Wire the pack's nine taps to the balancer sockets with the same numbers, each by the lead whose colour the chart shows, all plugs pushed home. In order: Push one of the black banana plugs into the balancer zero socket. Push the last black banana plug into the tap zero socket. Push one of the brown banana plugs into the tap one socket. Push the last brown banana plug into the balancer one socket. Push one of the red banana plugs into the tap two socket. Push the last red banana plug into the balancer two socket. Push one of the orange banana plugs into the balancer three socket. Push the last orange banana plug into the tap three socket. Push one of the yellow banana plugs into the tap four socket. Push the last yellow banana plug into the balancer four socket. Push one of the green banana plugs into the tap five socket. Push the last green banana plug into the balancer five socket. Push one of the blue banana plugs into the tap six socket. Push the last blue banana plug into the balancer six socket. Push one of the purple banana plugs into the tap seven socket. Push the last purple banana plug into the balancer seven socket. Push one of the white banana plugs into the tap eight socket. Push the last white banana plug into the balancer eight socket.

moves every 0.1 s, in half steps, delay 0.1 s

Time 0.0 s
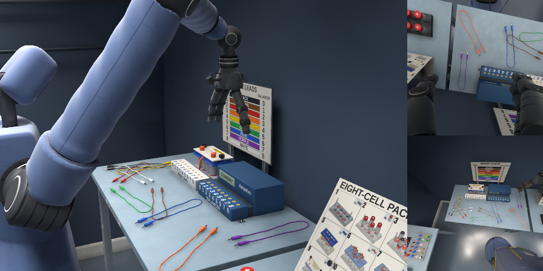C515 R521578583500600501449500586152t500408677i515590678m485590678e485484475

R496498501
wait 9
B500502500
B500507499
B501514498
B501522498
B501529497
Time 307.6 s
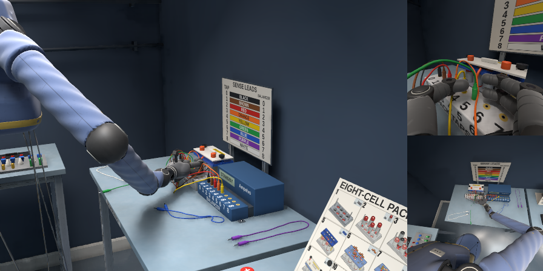C515 R486652706546506589589500454024t500477659i515521660m485525660e429582544

R448452444480496490500m500498500e491430429
R432442448459494481500m500498500e493404420
R425438457441488472500m500498500e498386424
R422446466430482465500e500390436
R428456477428474460500e505404454
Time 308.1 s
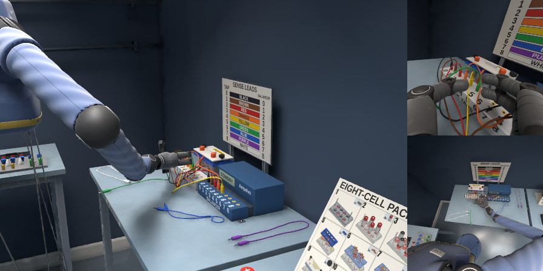C515 R472642694544523587589478460022t500477659i515521660m485522660e428563528

R436468481431466455500e507422472
R446474485434458451500e512434485
R447478487434454451500e516446496
R449480488437450455500e520452503
R450482490440444456500e529454515
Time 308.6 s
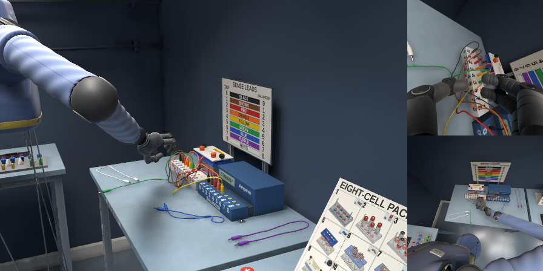C515 R456634688538556574574433513022t500477659i515521660m485521660e430545521

R450484492442440457500e537456527
R451484494445438458500e545458537
R452488492446436462500
R453490493447432466500
R453492493448430468500
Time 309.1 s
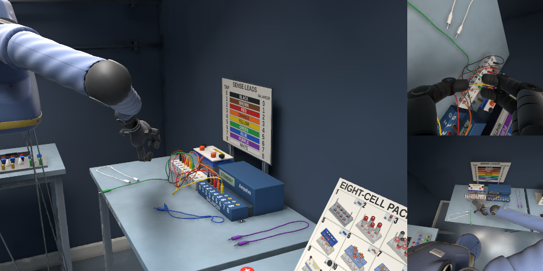C515 R442631684527577557515438577022t500477659i515521660m485521660e442534532

R455492493451428469500e564462583
R454494495454424472500e563458588
R454496495455422476500
R454498495457420479500
R454498495460418483500
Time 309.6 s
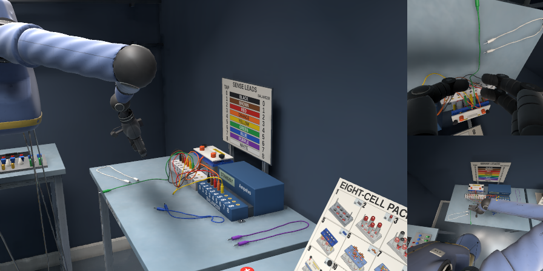C515 R431630682519589541453472584022t500477659i515521660m485521660e454527548

R456498495462418484500e546466592
R454500495466416487500e539468592
R454502497469414490500e532474589
R454506497469414492500e530486585
R456508497473412495500e523488581
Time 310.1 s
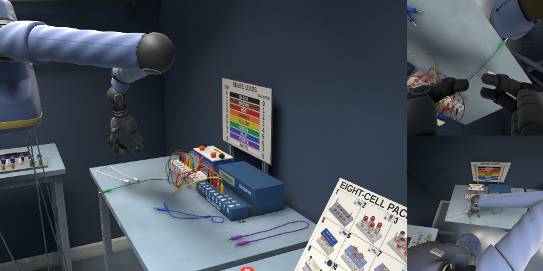C515 R420631680508597522405501531022t500477659i515521660m485521660e465520572

R454508497475412496500e523482581
R454510497478412499500e521462584
R454512497481412500500
R456512497486410503500e513486566
R453518493489410504500
